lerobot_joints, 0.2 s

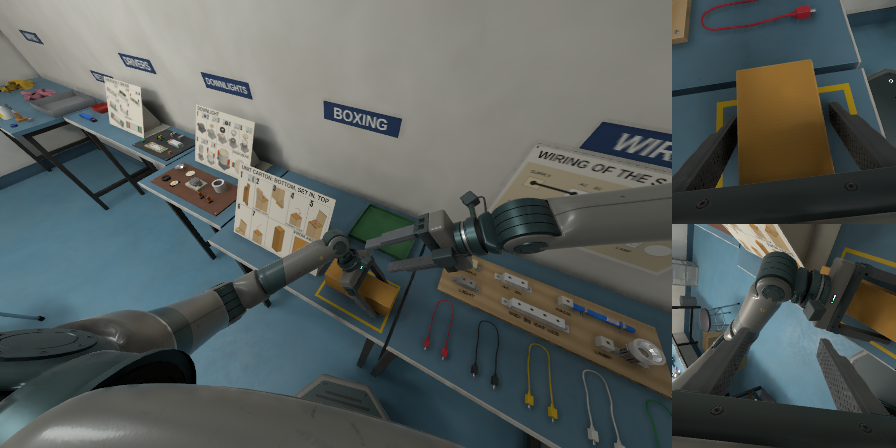R joints 108 45 -125 139 69 -19 -74, 428 -29 316, 6 74 -67, -5 -67 -74, 80. L joints 27 18 -50 98 -115 79 -57, 454 -59 27, -19 -61 -77, -95 30 0, 104. Torso joints 833. Base. Camera 131 16 755, 64 14 -76, 21 -98 0
{"right_j1.pos": 108.1, "right_j2.pos": 45.3, "right_j3.pos": -124.5, "right_j4.pos": 138.6, "right_j5.pos": 69.2, "right_j6.pos": -19.5, "right_j7.pos": -74.0, "right_grip.pos": 63, "left_j1.pos": 26.6, "left_j2.pos": 18.0, "left_j3.pos": -49.5, "left_j4.pos": 98.2, "left_j5.pos": -115.2, "left_j6.pos": 78.9, "left_j7.pos": -56.8, "left_grip.pos": 81, "t1.pos": 833.2, "forward.pos": 0.0, "left.pos": 0.0, "turn_left.pos": 0.0}

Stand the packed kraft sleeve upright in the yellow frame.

{"right_j1.pos": 108.1, "right_j2.pos": 45.3, "right_j3.pos": -124.5, "right_j4.pos": 138.6, "right_j5.pos": 69.1, "right_j6.pos": -19.5, "right_j7.pos": -73.9, "right_grip.pos": 63, "left_j1.pos": 28.3, "left_j2.pos": 20.7, "left_j3.pos": -47.8, "left_j4.pos": 101.7, "left_j5.pos": -112.2, "left_j6.pos": 81.5, "left_j7.pos": -55.2, "left_grip.pos": 81, "t1.pos": 833.2, "forward.pos": 0.0, "left.pos": -0.1, "turn_left.pos": 0.0}
